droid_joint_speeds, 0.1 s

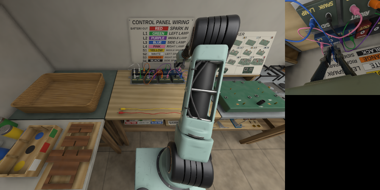R joints 9 38 -13 82 34 31 -42, 731 -169 101, 57 -1 -82, 0 100 -1, 12. Torso joints 292. Base. Camera -2 135 565, 65 0 -76, -1 -100 0

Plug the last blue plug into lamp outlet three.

[0.13, 0.07, 0.12, -0.01, 0.08, -0.04, -0.12, 1.00, 0.000, 0.000, 0.000, 0.00]
